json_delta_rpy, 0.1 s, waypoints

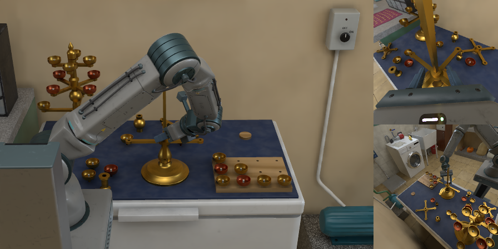R 433 -275 152, 57 55 -60, 69 -72 -1, 55. Base. Camera -1047 -278 1019, 87 -4 -49, -4 -100 1

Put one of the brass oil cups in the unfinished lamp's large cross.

{"arm": {"position": {"x": -21.0, "y": -58.5, "z": 18.0}, "rotation": {"roll": -5.3, "pitch": 5.5, "yaw": -0.3}}, "base": {"forward": 0.1, "left": 0.0, "turn_left": 0.0}}
